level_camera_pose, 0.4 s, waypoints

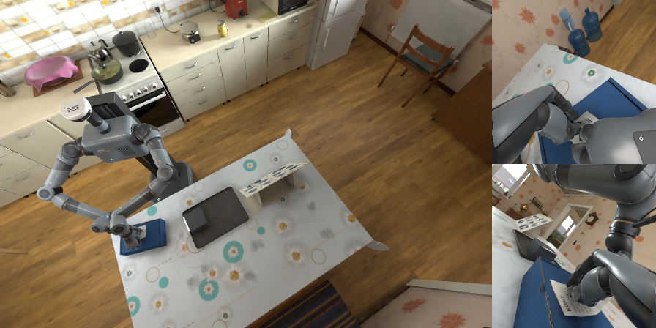R -750 1307 205, 60 79 -12, 77 -61 -17, 0, tips 17 41 123, 24 52 125, 6 50 124, -13 41 61. L -739 1285 151, -6 96 26, -22 -27 94, 0, tips 17 -40 123, 24 -51 125, 6 -52 123, -13 -42 57. Base. Camera 1403, -6 89 44, 100 7 0
R312827301560579488577439483000t500500500i500500500m500500500r500500500 L315821288494596526478473594000t500500500i500500500m500500500r500500500 B500500500

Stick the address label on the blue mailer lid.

R312828301560579488577439483000t503526487i499485493m500488493r500501499 Lt502487495i499507497m500504498r500501500
